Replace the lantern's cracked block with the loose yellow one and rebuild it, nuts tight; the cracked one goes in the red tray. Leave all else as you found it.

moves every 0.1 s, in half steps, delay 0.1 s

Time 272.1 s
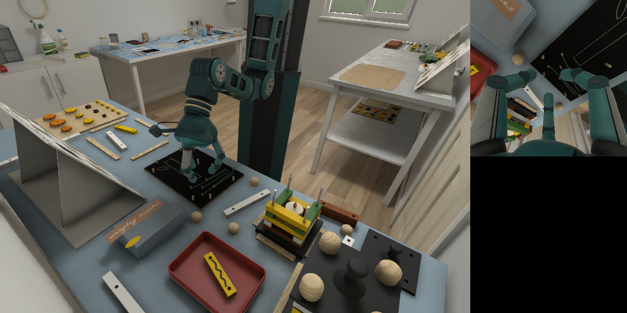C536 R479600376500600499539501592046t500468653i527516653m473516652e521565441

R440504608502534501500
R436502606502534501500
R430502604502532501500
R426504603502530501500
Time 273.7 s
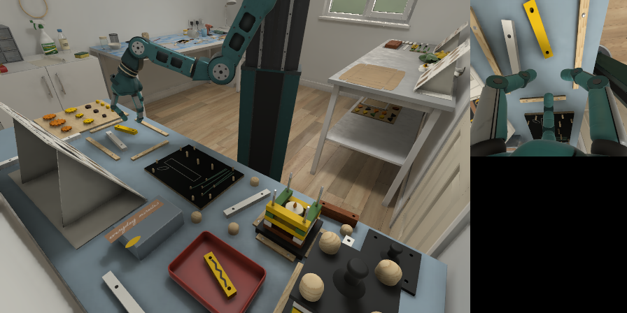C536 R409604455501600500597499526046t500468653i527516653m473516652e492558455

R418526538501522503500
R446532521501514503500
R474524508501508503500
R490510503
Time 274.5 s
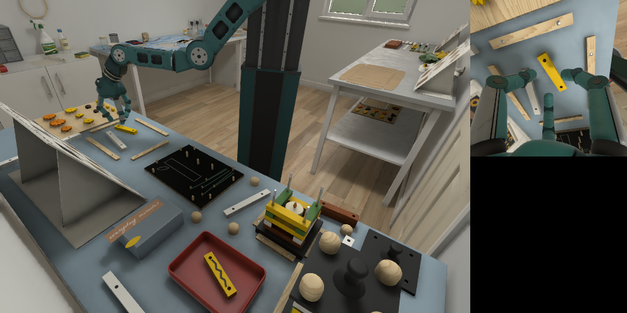C536 R393610462500600500599500511046t500468653i527516653m473516652e476547458

R498518499
R500514500
hold
R500500500
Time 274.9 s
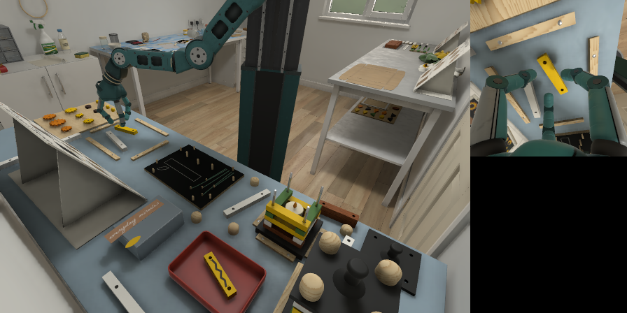C536 R393612462500600500599500511046t500468653i527516653m473516652e475547458

hold
R500502500
R500514500
R500530500
R500538500
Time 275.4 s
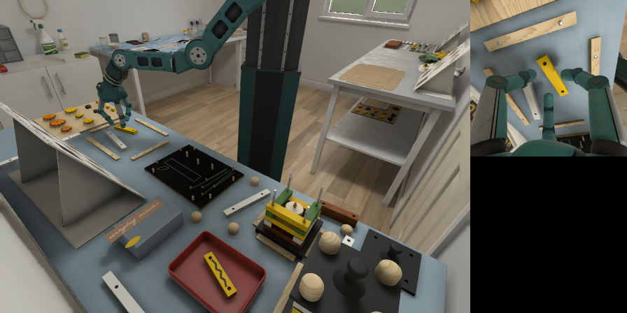C536 R393615462500600500599500511046t500468653i527516653m473516652e475547458

R500538500
R500526500
hold
R500500500
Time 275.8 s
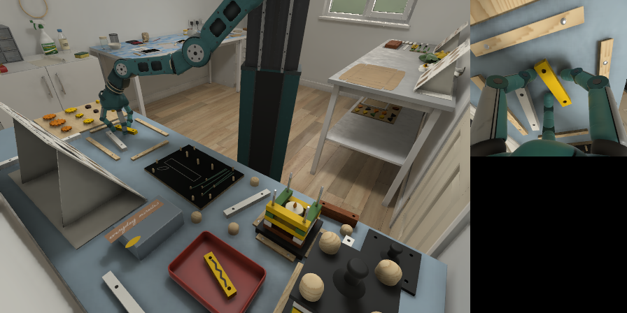C536 R393621462500600500599500511046t500469653i527516653m473516652e473545458

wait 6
Rt500505500i496497500m503498501
Rt500506500i495497500m508495501
Rt500506500m509495501
R500500500t500506500i495497500m505497500
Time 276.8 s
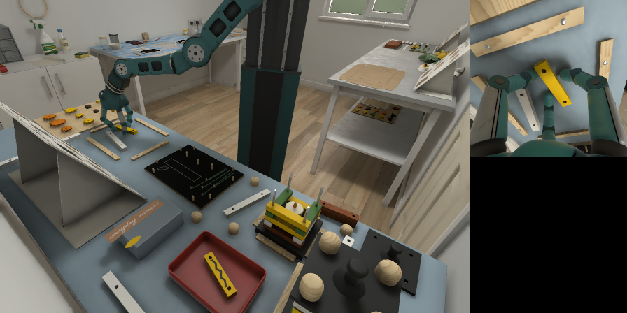C536 R393621462500600500599500511043t500471653i526515653m474515653e473545458

R499500502t500502499i498499499m502499499
Rt500505498i494496498m506497497
R500490500t500505498i493496497m507496497
R500464500
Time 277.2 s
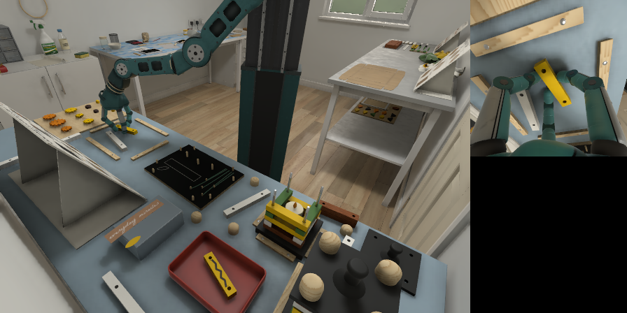C536 R393621463500600500599500511030t500477652i521512652m481511652e473545459

R500452500
R502470501
hold
hold
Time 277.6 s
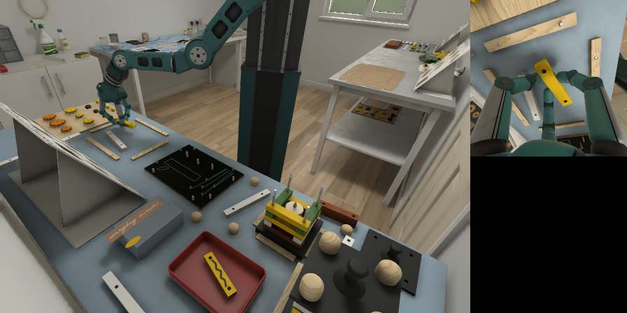C536 R393614463500600500599500511024t500480651i520512652m484509651e475547458

R498500499
hold
hold
hold
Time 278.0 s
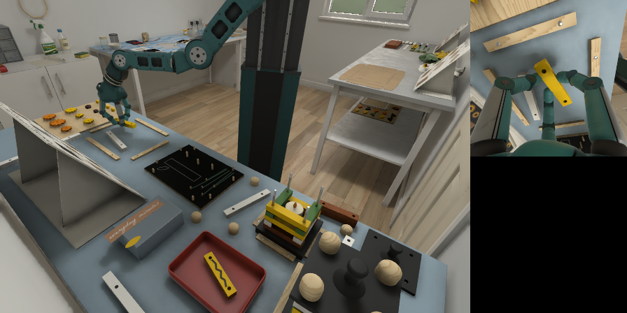C536 R393614463500600500599500511024t500480651i520512652m484509651e475547458

hold
R498496499
R498484499e500484500
R500468500e500468500
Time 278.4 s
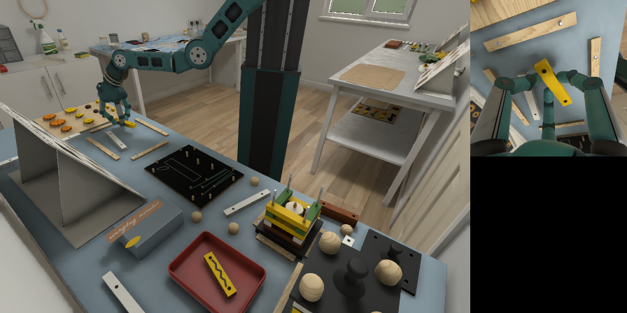C536 R393614462500600500599500511024t500480651i520512652m484509651e475547458

R502460501e500458500
R502466501e500462500
R500478500e500476500
Re500492500
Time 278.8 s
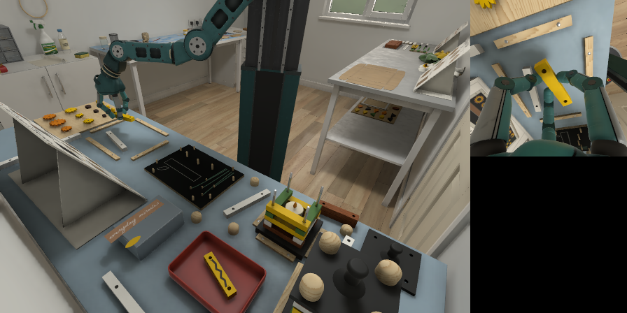C536 R392606462500600500599500511024t500480651i520512652m484509651e475539458

R501498498
hold
hold
hold
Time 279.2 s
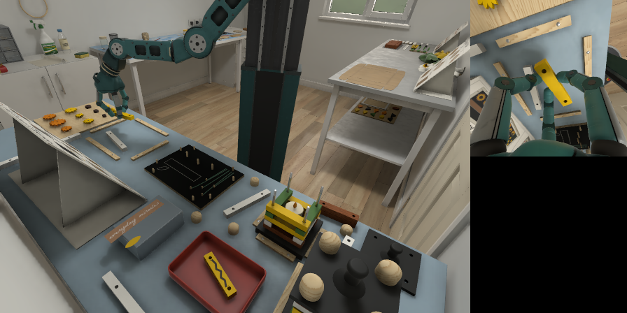C536 R392605462500600500599500511024t500480651i520512652m484509651e475538458

R519484488500488500500
R543468471500474500500
R568466452500460500500
R586468440500452500500
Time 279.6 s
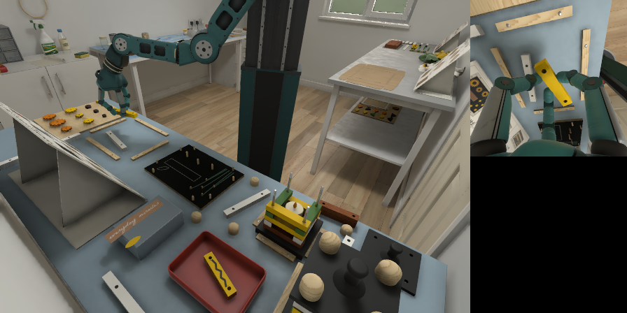C536 R398601458500600500597500524024t500480651i520512652m484509651e480542457

R595474432501448498500
R598476429499448497500
R598480429499448497500
R597482431499448497500
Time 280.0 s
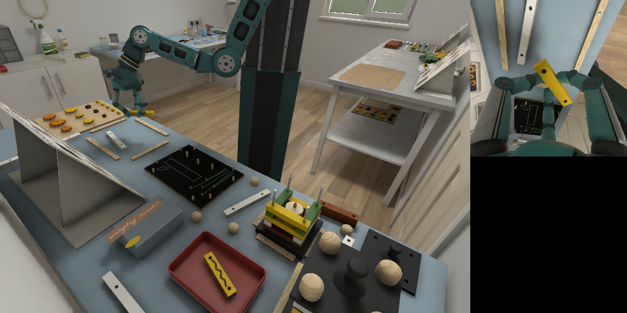C536 R419595444499600500581501558024t500480651i520512652m484509651e496551454

R600482430499446497500
R600482430499446497500
R600484430499448497500
R598484429499448497500
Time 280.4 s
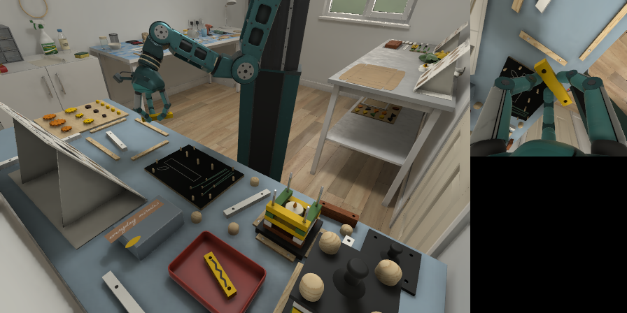C536 R440591429499600500553500585024t500480651i520512652m484509651e510556451

R598484429499448497500
R600484430499448497500
R600486430499446497500
R597486431501446498500
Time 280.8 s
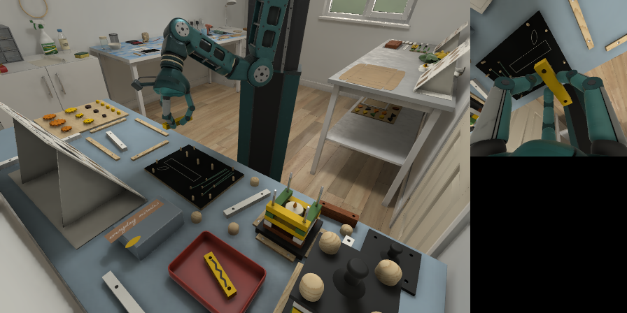C536 R461587414499600500517500599024t500480651i520512652m484509651e521557451

R598486429501448498500
R600486430499448497500
R600486430499448497500
R598486429499448497500
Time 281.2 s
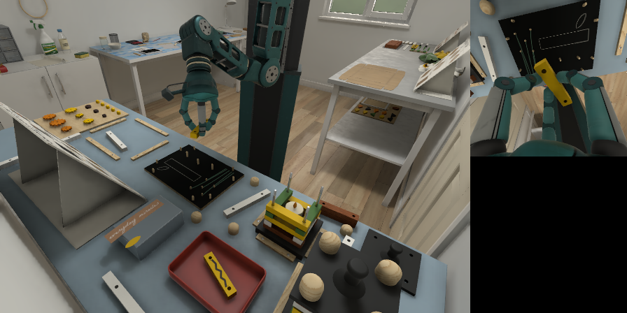C536 R483584399499600501477499597024t500480651i520512652m484509651e526558451

R598486429499448497500
R598486429499448497500
R600488430499448497500
R601488428499448497500
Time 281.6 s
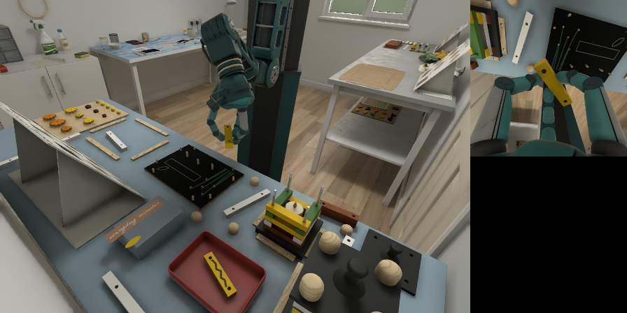C536 R504581384499600500442499582024t500480651i520512652m484509651e525557447

R600490430499446496500
R600490430499446496500
R601492428499448497500
R601494428499448497500
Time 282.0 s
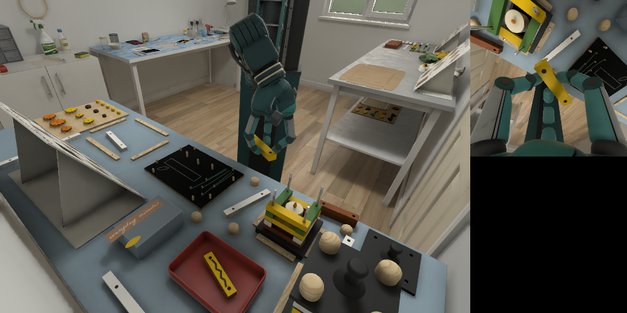C536 R525579369499600500415499553024t500480651i520512652m484509651e524556435

R597498431501450498500
R592506435501452498500
R566520454499464497500
R537532475499478497500
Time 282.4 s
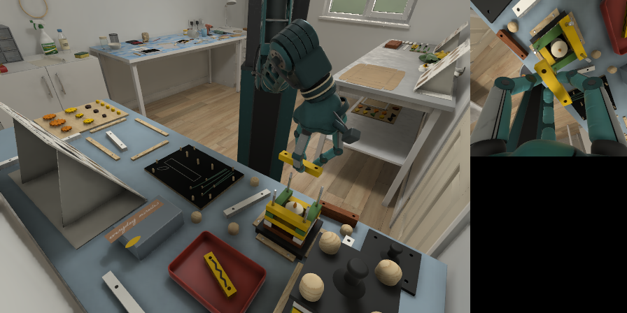C536 R545580355499600501402499520024t500480651i520512652m484509651e528551419

R514524490
R503508497498498499500
R500500500
hold
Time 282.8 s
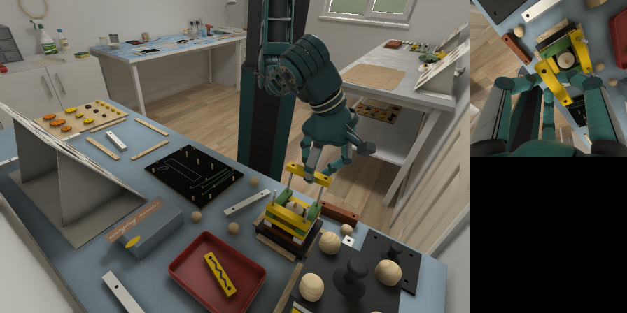C536 R548584354500600500401500513024t500480651i520512652m484509651e530550417

hold
hold
R499506502500502500500
R501512503500504500500
